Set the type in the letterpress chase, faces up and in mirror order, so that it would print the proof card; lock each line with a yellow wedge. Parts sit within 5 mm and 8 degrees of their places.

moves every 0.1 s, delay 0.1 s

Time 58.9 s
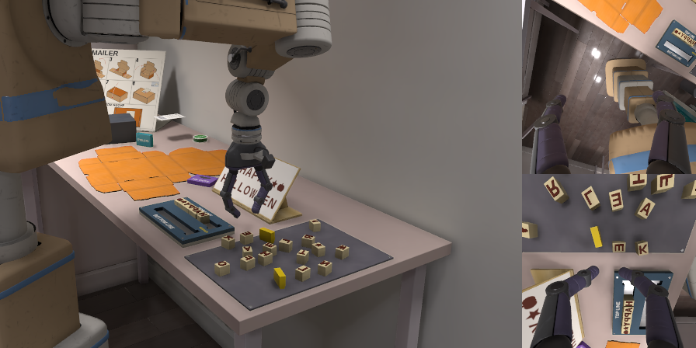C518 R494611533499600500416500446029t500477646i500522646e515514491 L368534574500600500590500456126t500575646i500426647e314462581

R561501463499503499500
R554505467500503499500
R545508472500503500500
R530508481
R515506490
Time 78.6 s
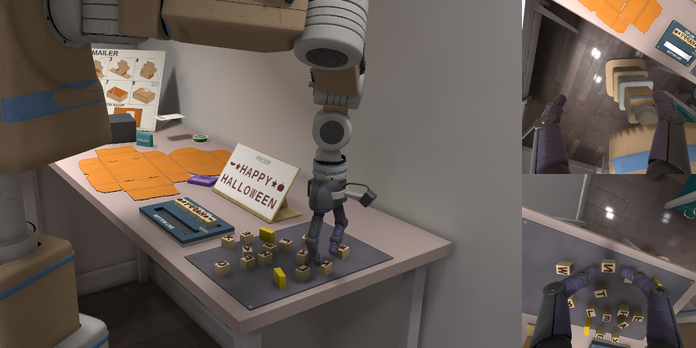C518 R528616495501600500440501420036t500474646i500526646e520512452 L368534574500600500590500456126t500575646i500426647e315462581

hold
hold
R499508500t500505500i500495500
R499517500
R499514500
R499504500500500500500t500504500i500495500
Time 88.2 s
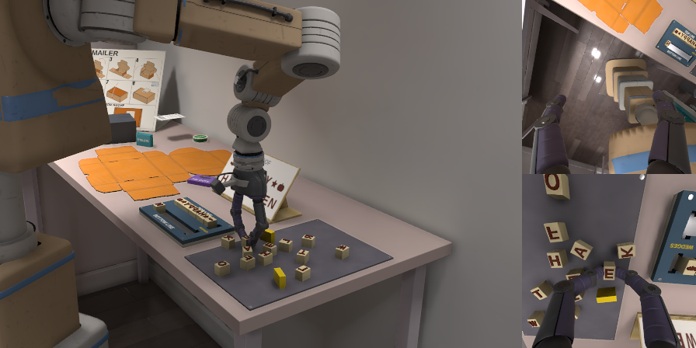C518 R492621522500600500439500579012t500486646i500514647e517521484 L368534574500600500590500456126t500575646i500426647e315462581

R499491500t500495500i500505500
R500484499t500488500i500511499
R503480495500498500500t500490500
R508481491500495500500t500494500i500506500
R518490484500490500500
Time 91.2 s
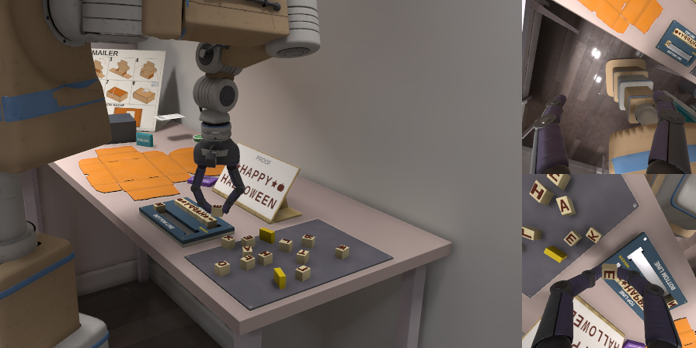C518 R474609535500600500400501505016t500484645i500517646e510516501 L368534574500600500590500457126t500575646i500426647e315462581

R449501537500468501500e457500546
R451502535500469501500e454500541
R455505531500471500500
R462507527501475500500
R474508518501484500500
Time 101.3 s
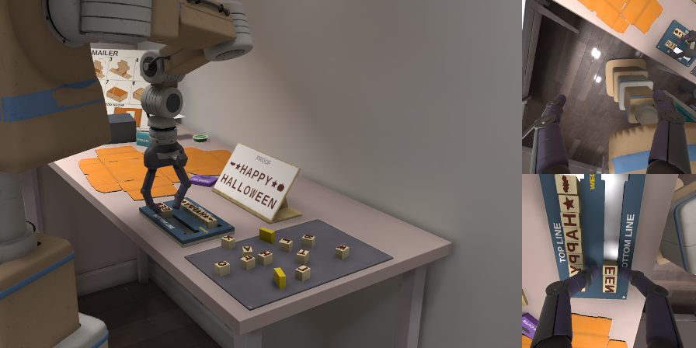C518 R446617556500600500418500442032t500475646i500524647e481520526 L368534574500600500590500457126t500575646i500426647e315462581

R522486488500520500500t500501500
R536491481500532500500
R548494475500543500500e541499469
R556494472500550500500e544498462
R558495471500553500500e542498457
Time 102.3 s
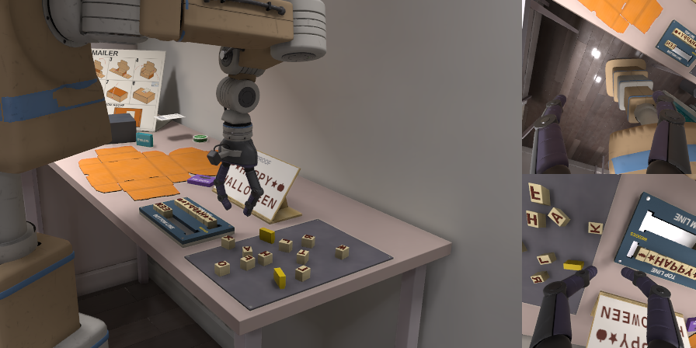C518 R489610535500600500426499568035t500474646i500526647e514517494 L368534574500600500590500457126t500575646i500426647e314462581

R558500471499553500500
R556501471499552499500
R557503471500553499500e506498472
R556504472500552499500
R551505475500548499500
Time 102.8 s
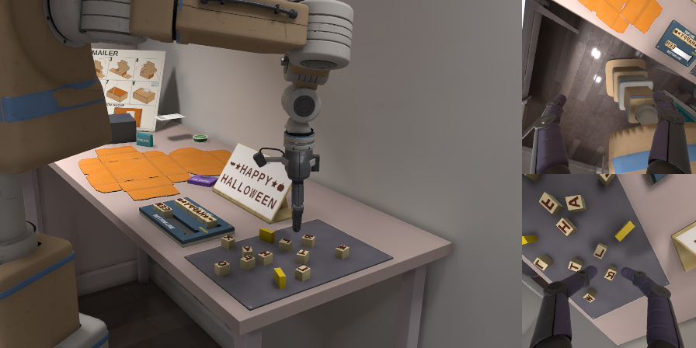C518 R523612520499600500521500598035t500474646i500526647e520516471 L368534574500600500590500457126t500575646i500426647e315462581

R542508478500540499500
R528508485500527499500
R514506492500514499500
R504503497
hold
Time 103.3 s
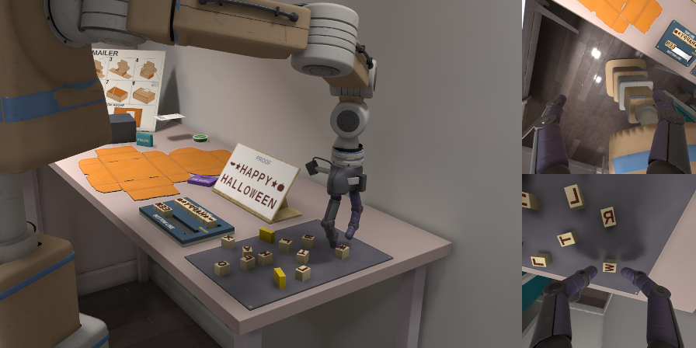C518 R539616512499600500566501575035t500474646i500526647e520519469 L368534574500600500590500457126t500575646i500426647e314462581

R499498500
hold
hold
R498508500500501500500t500505500i500495500
R497516500
R497513500t500505500i500495500
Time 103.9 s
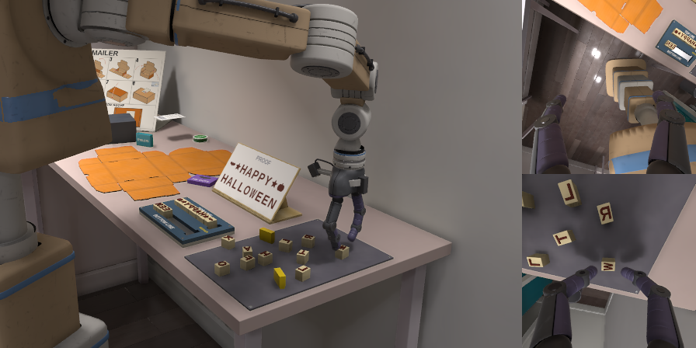C518 R539617512500600500567500574034t500475646i500525647e520519469 L368534574500600500590500457126t500575646i500426647e315462581

Rt500505500i500495500
Rt500505500i500495500
R499497499t500505500i500495500
R499490499t500501500i500499500
R498481500t500509496i500485494
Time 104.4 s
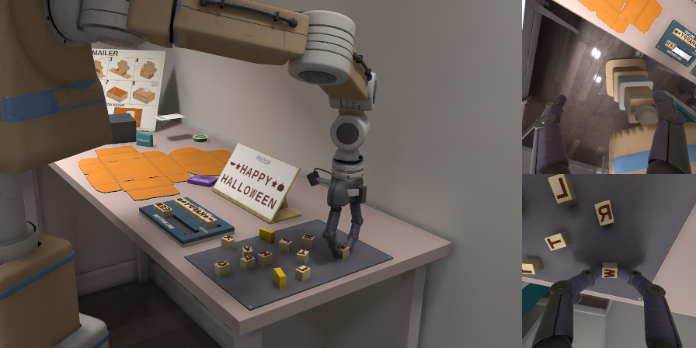C518 R539621512500600500567500574020t500482646i500519647e519521471 L368534574500600500590500456126t500575646i500426647e314462581

R495475501500497500500t500518491i500472486
R490476503500492500500t500525487i500464479
R478482508500480500500i500465481
R464489515500467500500i500465481e500493508
R452493520500456500500
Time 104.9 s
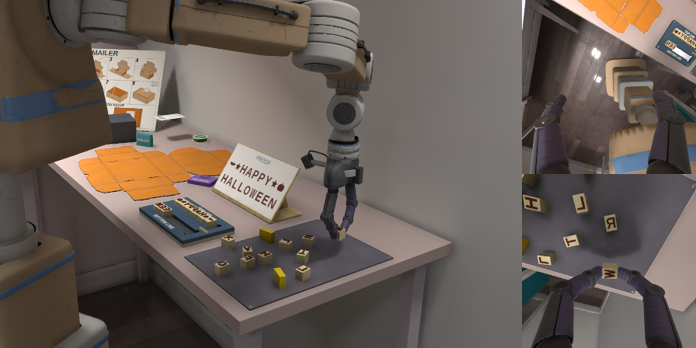C518 R535611514500600500557500582016t500484645i500517646e520517468 L368534574500600500590500457126t500575646i500426647e314462581

R446494523500451500500
R443495524500448500500
R444495523500448501500
R442496524499446501500e491499538
R442497524500446500500e487499544
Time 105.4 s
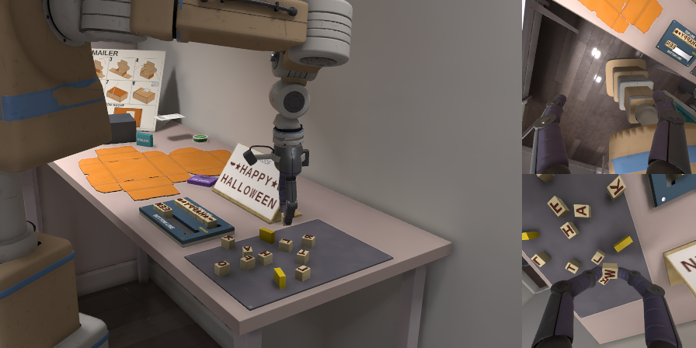C518 R509609525500600501476500597016t500485645i500517646e519516478 L368534574500600500590500457126t500575646i500426647e315462581

R442498525500446500500
R442499524500447500500
R442500524500448501500
R442501524500447501500
R444502523500448500500
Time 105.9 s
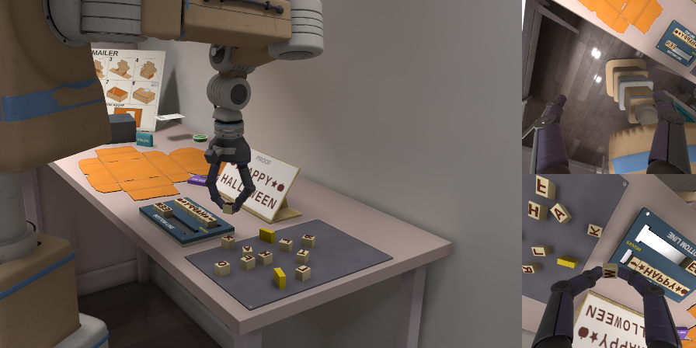C518 R479609538500600500407500536016t500485645i500517646e510517501 L368534574500600500590500457126t500575646i500426647e315462581

R444503523500447500500e460499545
R450505520500453500500
R457507518500459500500
R471507511501473500500
R484506506501485500500
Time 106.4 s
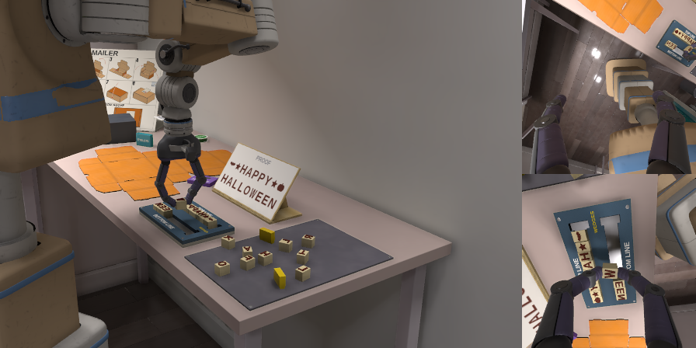C518 R452612550500600500414500449016t500485645i500517646e489518522 L368534574500600500590500457126t500575646i500426647e315462581

R494503501501494501500
hold
R501499498500500500500
hold
hold
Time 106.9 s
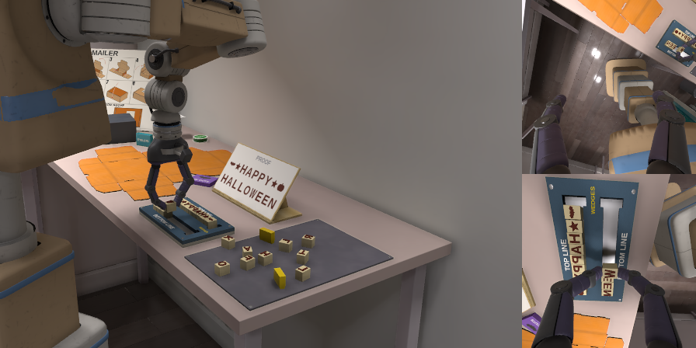C518 R449614551500600500419500442016t500485645i500517646e487519523 L368534574500600500590500456126t500575646i500426647e315462581

hold
R500499499
R500502500
R500508502500501500500
R499511503
R499510502
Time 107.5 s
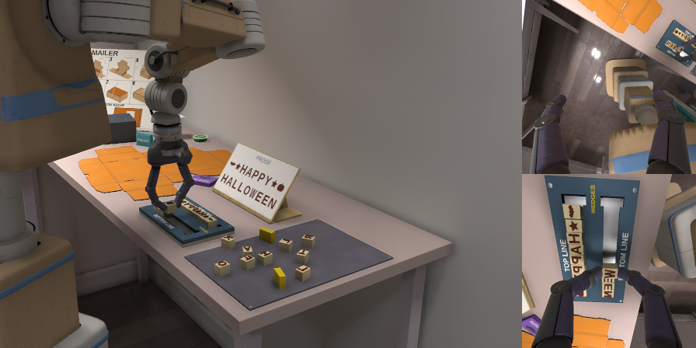C518 R449615551500600500418500443016t500485645i500517646e487520523 L368534574500600500590500457126t500575646i500426647e315462581

R498507501
R499504500
R499502500
hold
hold
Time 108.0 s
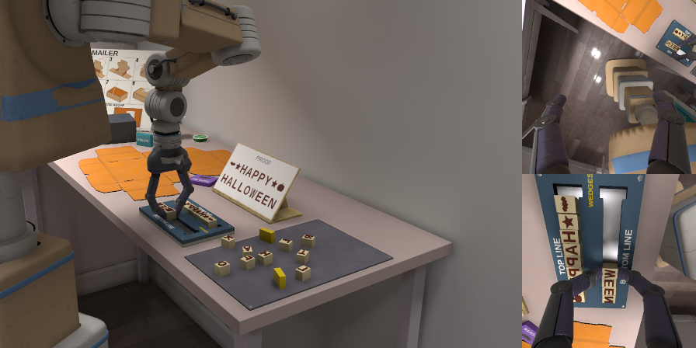C518 R449619552500600500418500443016t500485645i500517646e485522524 L368534574500600500590500457126t500575646i500426647e315462581

Rt500518492i500473487
R500499500t500506498i500490497
Rt500499500i500501500
R499498500t500497500i500503500
R500493499t500495500i500505500
R500487498t500492500i500507500
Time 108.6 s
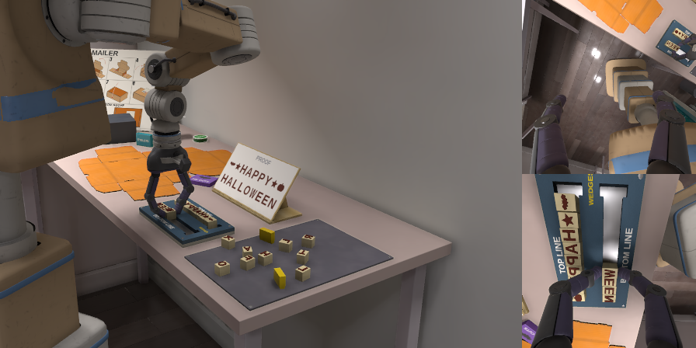C518 R448619553500600500418500443022t500482645i500520646e485522524 L368534574500600500590500457126t500575646i500426647e315462581

R502482495i500505500
R505483489
R513487476
R521491462500499500500
R528494448i500500501e538495469
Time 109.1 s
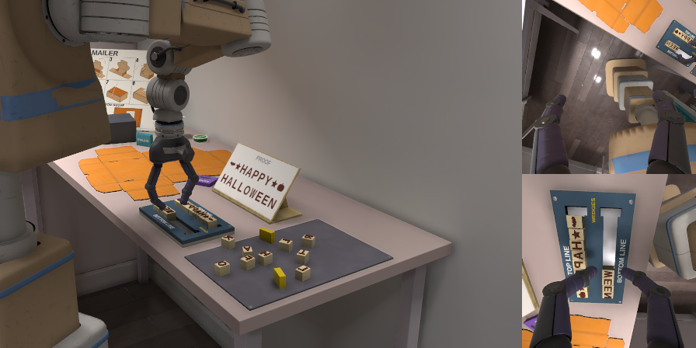C518 R452612546500600500418501443035t500474645i500525646e490518522 L367534574500600500590500456126t500575646i500426647e315462581

R531496442500499500500t500500501e540495462
R534497438499498500500e541497454
R533499438e538499449
R533501437499499500500e535499442
R532502439499499500500
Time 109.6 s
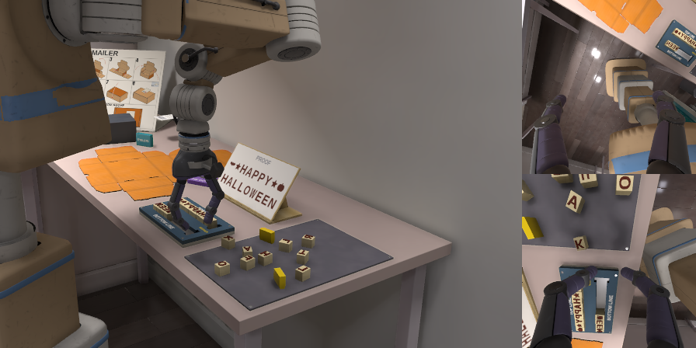C518 R468611517500600501419500441035t500474646i500526647e510517501 L368534574500600500590500457126t500575646i500426647e314462581

R529505445
R525509452499499500500
R516509469
R509507482
R503503494
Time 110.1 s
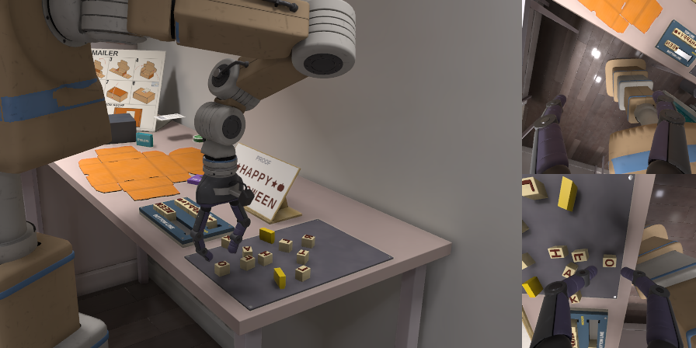C518 R481615494500600500420500440035t500474646i500525647e520518470 L368534573500600500590500457126t500575646i500426647e315462581

R500501498
hold
hold
R498508499t500506500i500494500
R498516499
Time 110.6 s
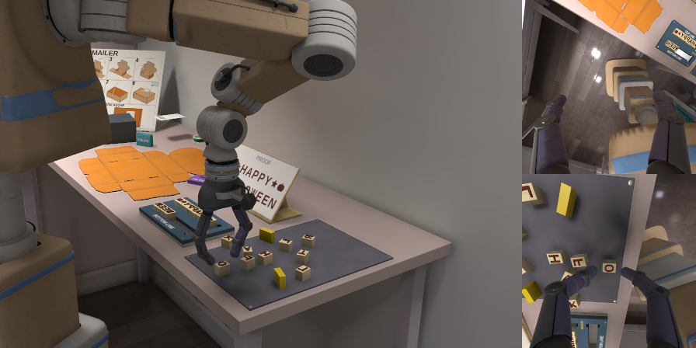C518 R482616493500600500420500440035t500474646i500525647e520518467 L368534574500600500590500457126t500575646i500426647e315462581

R498513499t500506500i500494500
R499505500t500506500i500494500
Rt500506500i500494500
R499497500t500503500i500499500
R499489500t500509496i500485494
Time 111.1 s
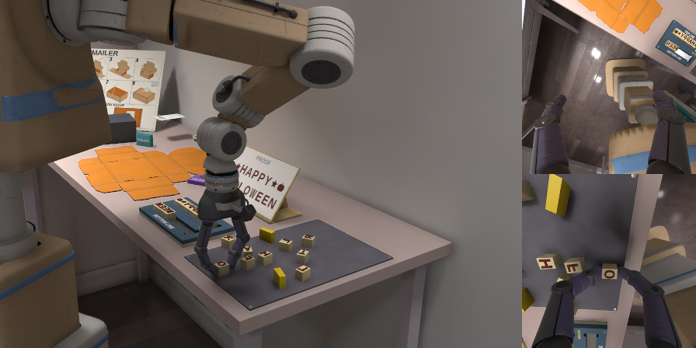C518 R481621493500600500420500440020t500483647i500519648e520521468 L368534574500600500590500457126t500575646i500426647e315462581

R498481500t500519491i500471486
R497476503t500525486i500462478
R494477508
R488482521t500525487
R481490534500501499500t500524488i500462479e491494554
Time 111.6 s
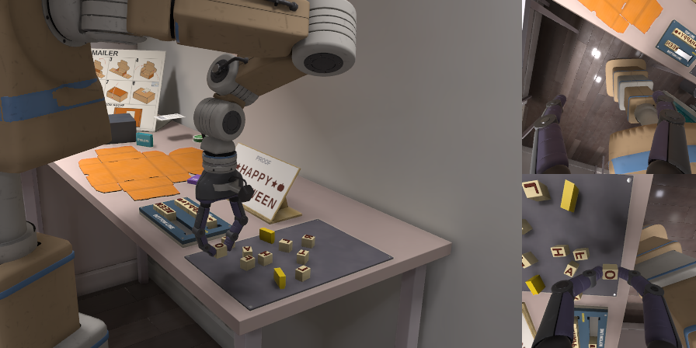C518 R480612495500600500420500440016t500485645i500518647e520517469 L368534574500600500590500457126t500575646i500426647e315462581

R474494545e483497566
R471496551e477498564
R468497555500501500500
R468498554
R468499554
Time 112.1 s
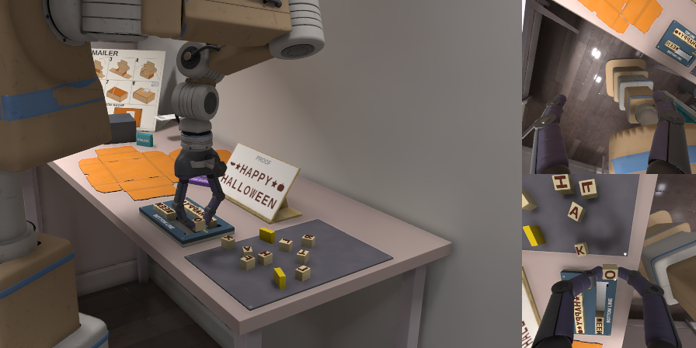C518 R467610520501600500419500441016t500485645i500518647e511516499 L368534574500600500590500457126t500575646i500426647e315462581

R470501553501501501500
R473504549
R476507541501501500500
R484507527
R491506514
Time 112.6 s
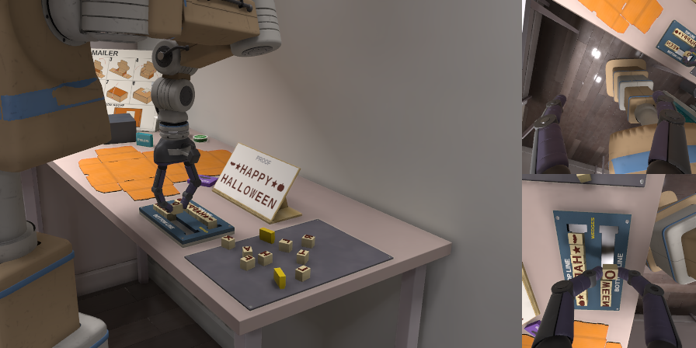C518 R453612545500600499418500442016t500485645i500518647e494518518 L368534574500600500590500457126t500575646i500426647e315462581

R498503504
R500501500
hold
hold
hold
hold
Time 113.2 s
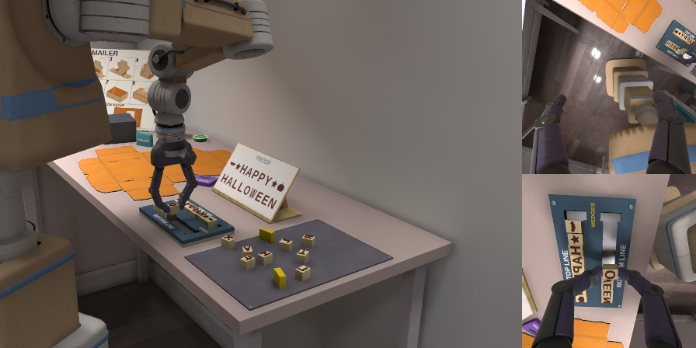C518 R452614547500600500418500442016t500485645i500518647e491519521 L368534574500600500590500457126t500575646i500426647e315462581

hold
R501499498
hold
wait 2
R500504501499501501500
R500510503499501502500
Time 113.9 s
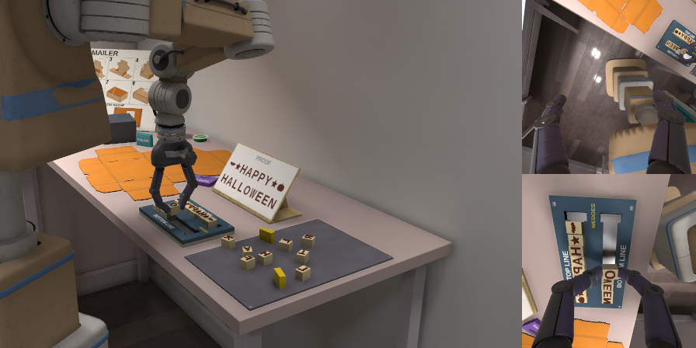C518 R452615547500600500418500443016t500485645i500518647e491520521 L368534574500600500590500457126t500575646i500426647e315462581

R499511503
R499508502
R499505501500500500500
R499504500
hold
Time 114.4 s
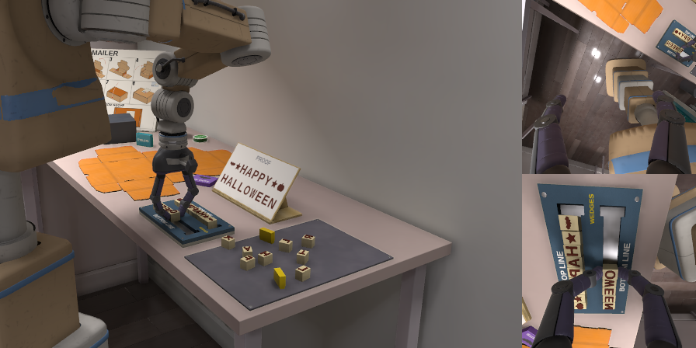C518 R452619549498600499418498443016t500485645i500518647e489523521 L368534574500600500590500457126t500575646i500426647e315462581

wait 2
Rt500512495i500479491
R499500499t500499500i500499500
Rt500498500i500502500
R499499499t500496500i500504500
R500494499t500492500i500508500
R500487499t500490500i500508500
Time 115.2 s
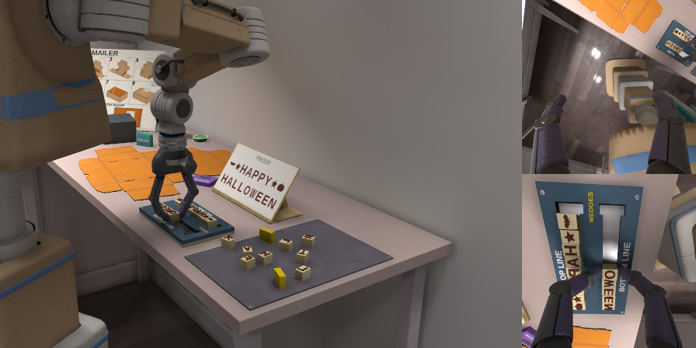C518 R451619549498600499418498443023t500481645i500521647e489523521 L368534574500600500590500457126t500575646i500426647e315462581

R503482497500497500500t500493500i500505500e504486501
R507482495500492500500t500498501i500501500
R519487489500481500500
R532491483500469500500t500501500
R543495477501458500500
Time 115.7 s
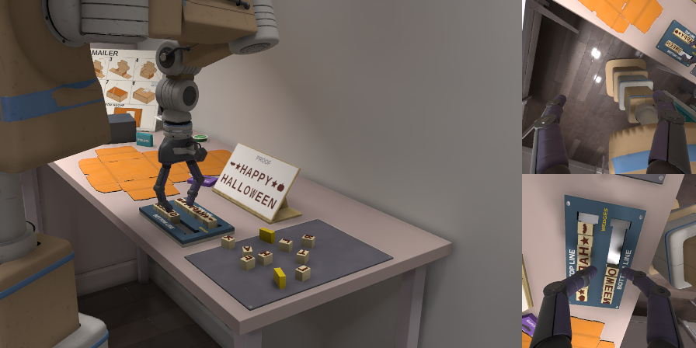C518 R457612546499600499430498429036t500474646i500526647e493517520 L367534574500600500590500456126t500575646i500426647e315462581

R548496474501453500500
R550497473500450500500
R549497473500449500500e527483465
R550498473500448500500e524486463
R550499473501448500500e523496458
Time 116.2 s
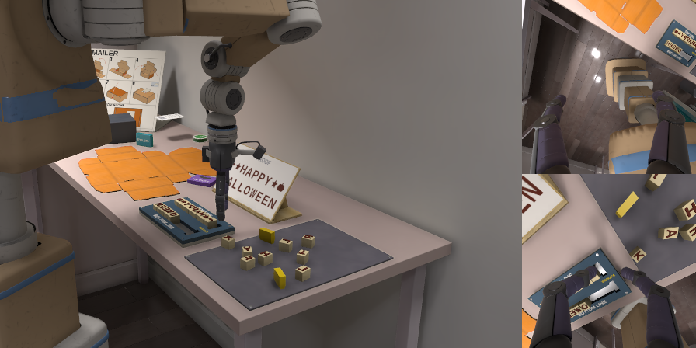C518 R481611533499600499507500400035t500474646i500526647e509510503 L368534574500600500590500457126t500575646i500426647e314462581

R550501473501449500500e520503457
R550503473500448500500e516503458
R544505476500453499500e511506464
R538507480500460499500e507508472
R525508485500473499500
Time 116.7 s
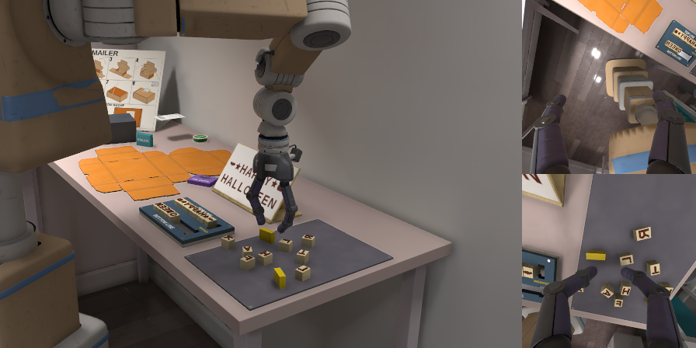C518 R506613521499600500580500440035t500474646i500526647e519509481 L368534574500600500590500457126t500575646i500426647e315462581

R513506492500485499500
R504503497500493499500
hold
hold
hold
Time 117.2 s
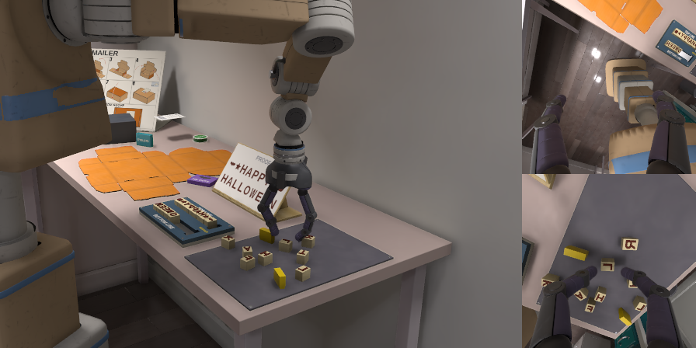C518 R512616518500600500590500457035t500474646i500526647e520511477 L368534574500600500590500457126t500575646i500426647e315462581

hold
hold
R497498500
hold
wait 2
R499508500500501500500t500504500i500495500
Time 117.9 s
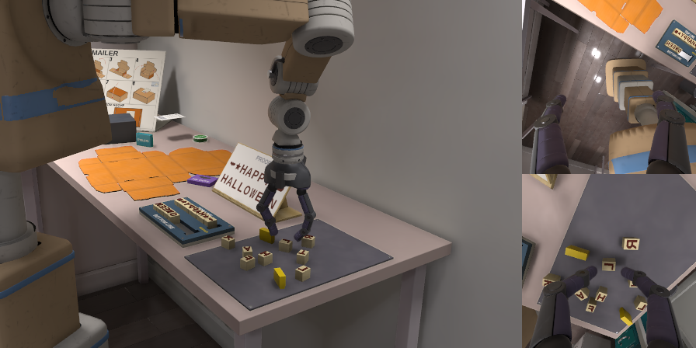C518 R511616518500600500590500457035t500474646i500526647e520511477 L368534574500600500590500457126t500575646i500426647e315462581

R499516500
R499514500t500504500i500495500
R499504500501500500500t500504500i500495500
Rt500504500i500495500
R499497499t500504500i500495500
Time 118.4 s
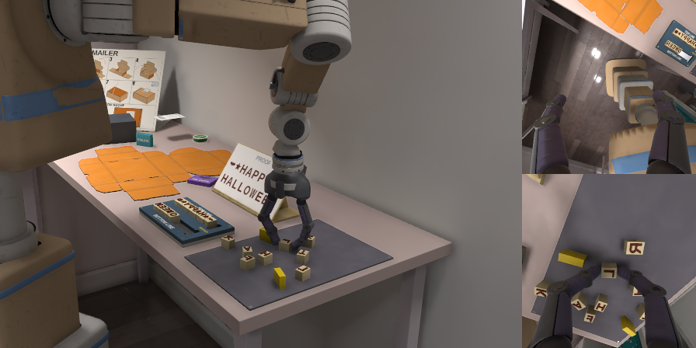C518 R511621518500600500590500456024t500480646i500520647e519514479 L368534574500600500590500457126t500575646i500426647e315462581

R499489499t500504500i500494500
R498481500500501500500t500505498i500492497
R496476501500503500500t500514494i500478490
R491476503500508500500t500523489i500466481
R481482508500519500500t500524488i500465480
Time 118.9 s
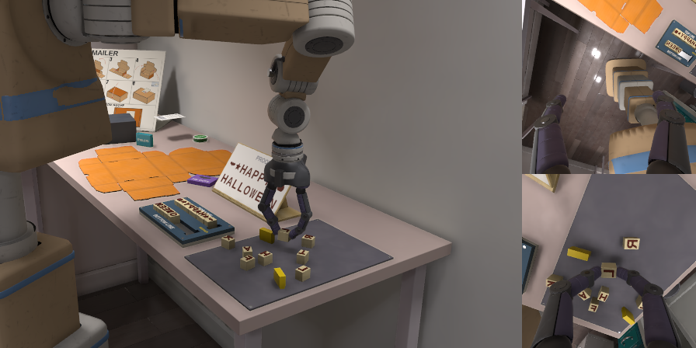C518 R510614519500600500589500454017t500482645i500516646e520511476 L368534574500600500590500457126t500575646i500426647e315462581

R470490513500531500500t500525488i500464480
R459494518499541500500
R453495520499548500500e489505536
R450496521500551500500e486506539
R451497520500551500500e483507539
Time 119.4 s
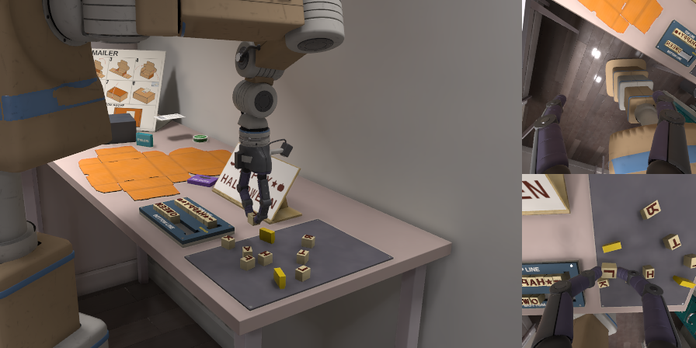C518 R493610527500600500544500410016t500483645i500516646e517511486 L368534574500600500590500457126t500575646i500426647e315462581

R450498520500552500500e479509541
R451499521500552500500
R452501521500551501500
R452502521500551501500e469506539
R456504518500546500500e469504535
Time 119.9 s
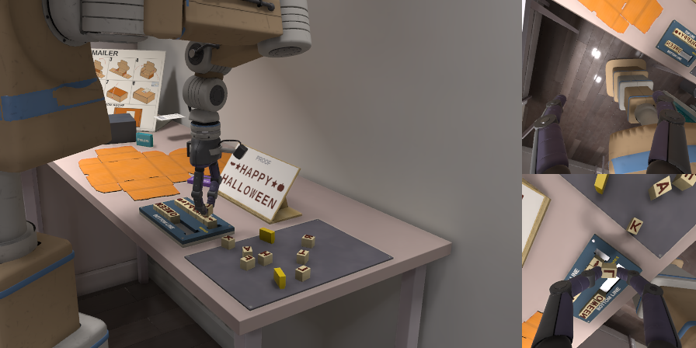C518 R468610538499600500457500410016t500483645i500516646e506516506 L368534574500600500590500457126t500575646i500426647e315462581

R464506515500539500500
R475507509501527500500
R487506504501516500500
R496503501
hold
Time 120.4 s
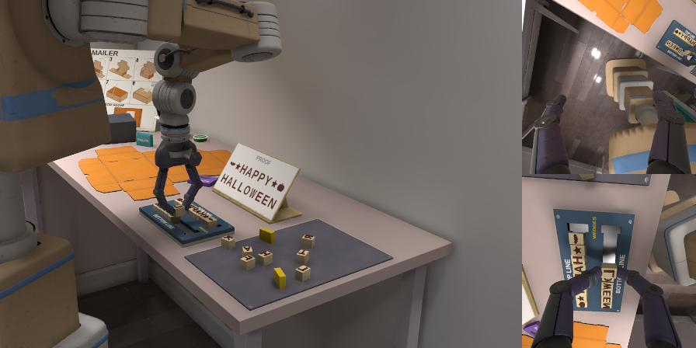C518 R454613543500600500418500442016t500483645i500516646e495520517 L368534574500600500590500456126t500575646i500426647e315462581

hold
R500499499500500500500
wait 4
R500499498
R501499498
hold
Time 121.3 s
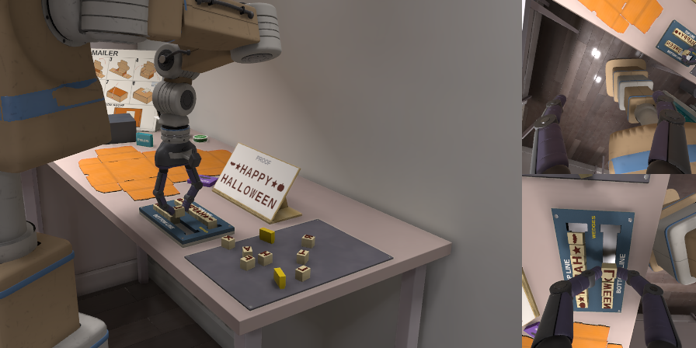C518 R454614544500600500418500442016t500483645i500516646e494521517 L368534574500600500590500457126t500575646i500426647e315462581

hold
hold
R498505501
R496510503
R496511503
R498508502
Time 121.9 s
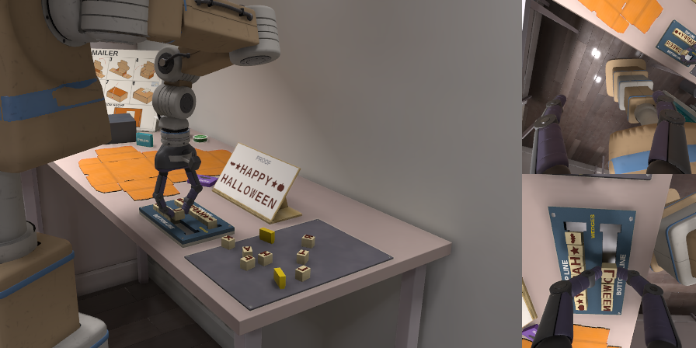C518 R454616544500600500418500442016t500483645i500516646e493522518 L368534574500600500590500457126t500575646i500426647e315462581

R499506500
R499504499
hold
hold
R500499500t500518492i500472486
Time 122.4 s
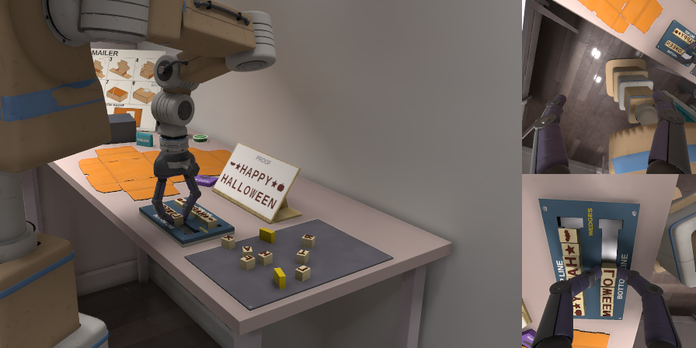C518 R453619545500600500418500442016t500483645i500516646e492524518 L368534574500600500590500456126t500575646i500426647e315462581

R499499500t500506498i500490497
Rt500499500i500501500
Rt500497500i500503500
R500493499t500496500i500505500
R500487498t500493500i500509500
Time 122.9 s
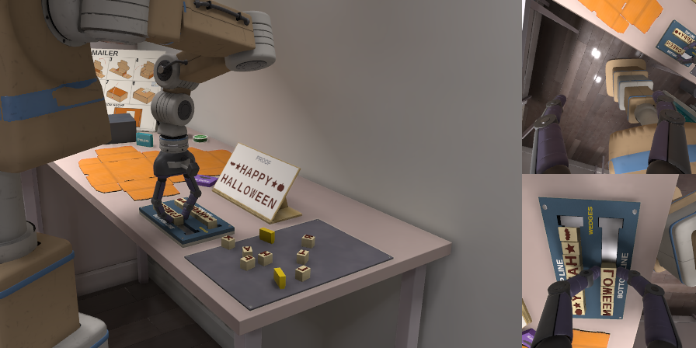C518 R453619545500600500418500442023t500479646i500519646e492524519 L368534574500600500590500457126t500575646i500426647e315462581

R503482496
R508482492500499500500t500497500i500505500e509482497
R521486482500498500500e519479488
R534491470500497500500e531482474
R545494459500496500500e539490459
